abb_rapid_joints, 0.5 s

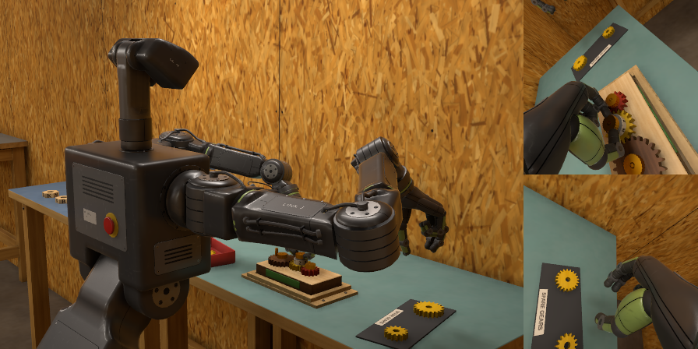R joints 90 86 -74 125 -115 82 -122, 426 -396 1040, 4 -2 -100, 94 -35 4, 42, tips 16 19 124, 24 75 125, 7 75 125, -10 40 66, -21 39 60. L joints 91 23 -98 93 106 -48 -27, 443 -50 926, 0 0 -100, 1 100 0, 10, tips 18 -29 107, 18 -64 109, 6 -45 63, -10 -43 56, -22 -42 51. Torso joints 400. Base. Camera -696 -1158 1453, 66 72 -20, 74 -67 0
T_ROB_R: MoveAbsJ [89.5,86.1,-74.0,124.6,-115.0,81.9,-121.6], vmax, fine, tool0;
T_ROB_R: g_MoveTo 41.6;
T_ROB_R: Set_thumb [15.5,18.6,124.3];
T_ROB_R: Set_index [24.0,74.9,125.2];
T_ROB_R: Set_middle [6.8,75.5,125.4];
T_ROB_R: Set_ring [-9.7,39.9,65.9];
T_ROB_R: Set_little [-21.4,39.0,59.5];
T_ROB_L: MoveAbsJ [91.0,22.6,-98.1,93.1,106.4,-47.9,-27.1], vmax, fine, tool0;
T_ROB_L: g_MoveTo 10.3;
T_ROB_L: Set_thumb [18.3,-29.0,106.7];
T_ROB_L: Set_index [17.5,-63.6,108.6];
T_ROB_L: Set_middle [6.1,-44.9,63.0];
T_ROB_L: Set_ring [-10.2,-42.5,56.0];
T_ROB_L: Set_little [-21.9,-41.5,51.4];
Set_torso [400.2];
Set_base [0.0,0.0,0.0];

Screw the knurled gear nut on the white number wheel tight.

T_ROB_R: MoveAbsJ [89.2,86.1,-74.2,124.7,-115.3,81.5,-121.5], vmax, fine, tool0;
T_ROB_R: g_MoveTo 41.9;
T_ROB_R: Set_thumb [15.5,18.7,124.3];
T_ROB_R: Set_index [24.1,74.5,125.2];
T_ROB_R: Set_middle [6.7,76.2,125.5];
T_ROB_R: Set_little [-21.3,39.0,58.9];
T_ROB_L: MoveAbsJ [84.3,4.7,-88.2,60.2,121.8,-89.5,-92.7], vmax, fine, tool0;
T_ROB_L: g_MoveTo 0.0;
T_ROB_L: Set_thumb [17.8,-35.5,103.8];
T_ROB_L: Set_index [18.8,-54.8,104.5];
T_ROB_L: Set_middle [6.1,-44.2,62.7];
T_ROB_L: Set_ring [-10.6,-42.1,56.4];
T_ROB_L: Set_little [-21.2,-40.7,52.2];
Set_torso [403.0];
Set_base [0.1,0.0,0.0];
